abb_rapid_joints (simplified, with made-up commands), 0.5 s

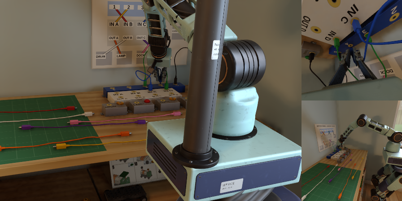R joints -13 61 -34 77 41 10 -3, 783 -172 75, 58 -34 -74, 50 87 0, 12. Torso joints 350. Base. Camera -597 453 501, 87 -37 -34, -37 -93 6
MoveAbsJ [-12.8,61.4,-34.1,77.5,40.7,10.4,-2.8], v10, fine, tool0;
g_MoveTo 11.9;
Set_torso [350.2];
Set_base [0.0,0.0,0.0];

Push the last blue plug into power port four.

MoveAbsJ [-12.1,62.7,-33.0,76.9,40.8,9.3,-3.0], v30, fine, tool0;
g_MoveTo 6.2;
Set_base [0.1,0.0,0.0];
